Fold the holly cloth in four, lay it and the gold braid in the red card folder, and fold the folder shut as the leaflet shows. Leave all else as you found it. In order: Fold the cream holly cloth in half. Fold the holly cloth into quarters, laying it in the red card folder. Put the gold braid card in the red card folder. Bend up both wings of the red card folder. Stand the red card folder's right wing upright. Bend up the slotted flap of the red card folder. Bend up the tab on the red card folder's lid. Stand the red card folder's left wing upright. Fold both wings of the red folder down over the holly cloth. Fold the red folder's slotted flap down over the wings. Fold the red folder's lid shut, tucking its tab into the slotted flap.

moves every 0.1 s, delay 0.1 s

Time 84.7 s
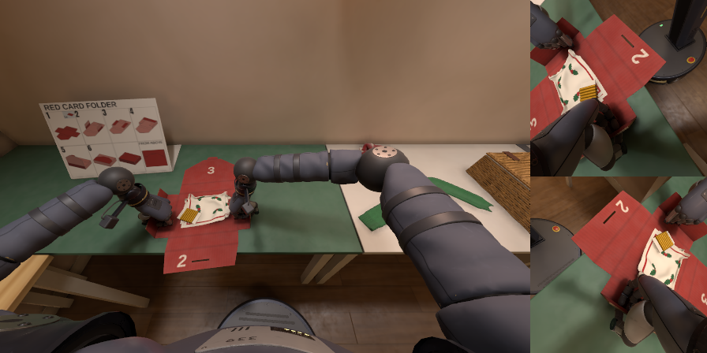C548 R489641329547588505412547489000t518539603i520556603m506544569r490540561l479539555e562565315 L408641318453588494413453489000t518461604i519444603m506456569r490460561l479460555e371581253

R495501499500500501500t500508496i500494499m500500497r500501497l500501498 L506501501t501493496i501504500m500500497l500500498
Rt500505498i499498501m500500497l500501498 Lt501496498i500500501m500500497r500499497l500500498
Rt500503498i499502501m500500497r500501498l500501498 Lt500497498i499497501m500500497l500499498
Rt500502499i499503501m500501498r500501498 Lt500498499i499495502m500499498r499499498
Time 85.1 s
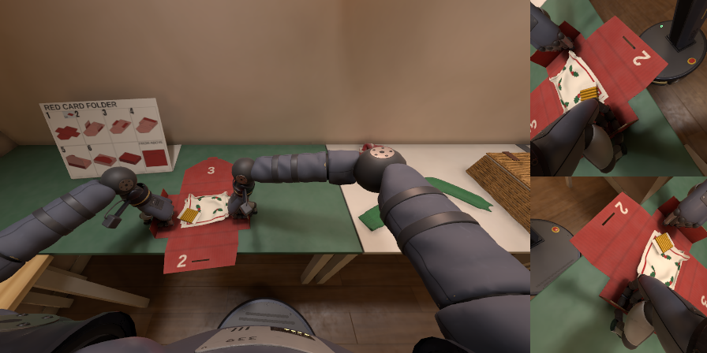C548 R488641329546589505412547489000t518537605i519554605m507544565r490541558l479540552e561566315 L409641319454588494412453489000t518463605i520447605m506456565r490459558l479460552e372582254

Rt500501500l500501499 L502501500t500504501i499493503m500500507r500501506l500501506
R498500500t500497502i499505503m500500506r500499505l501499504 Lt500504501r500501508
Rt500495502i499505502m500497509l500499505 Lt500504501r500501506
Rm500499507l500499504 Li499497501m500500505
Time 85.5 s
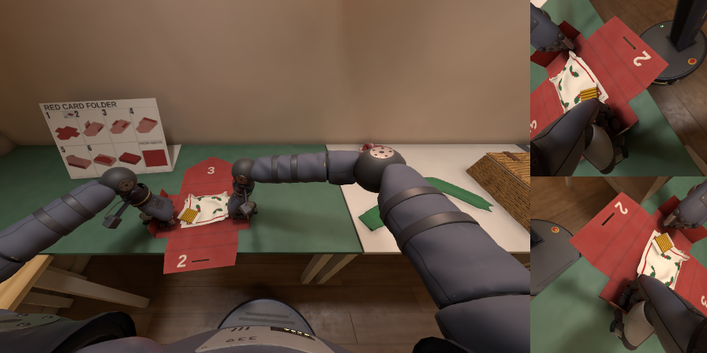C548 R488641328546589505412546489002t518534607i518558607m507544567r490541560l479540554e561566315 L409641319454589494412454489004t518468607i519441607m506457570r490460564l479461557e372582254

Rt500498500i500504501r500500502 Li499497501m500500502r500500502l500500502
Ri499504501m500500502r500500502l500500502 Lt500499500i499496502m500500502
Rm500500502 Lm500500501r500500501
Rt499501499i499504502r499500502 Lt500498499
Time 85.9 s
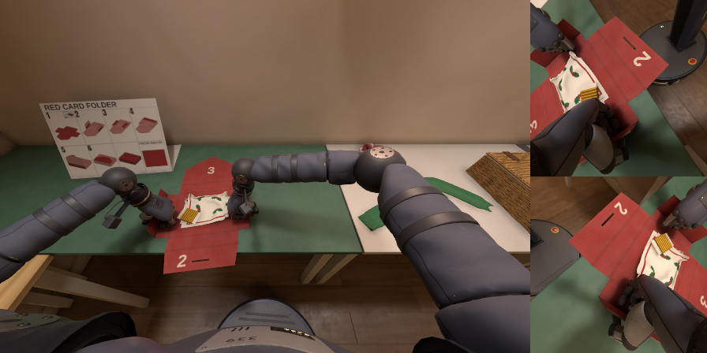C548 R488641329546589505412546489005t518531607i518560607m507542572r490541563l478540557e561566315 L409641319454589494412454489006t518469607i518440607m506457573r490460566l479461559e372582254

Rm500501501r500500502l500500502
R501501500t500498499i499508502 L499501500500500499500t500502500i499493501
R506500501500500501500t500497499r500499501l501500501 L494500500500500498500i499492501
R510498501500500505500t500495498i499511501 L489499499501500495500t499505499i498490501
R514497502499500511500t500496499i499509501e532500497 L486497498501500489500i498492500
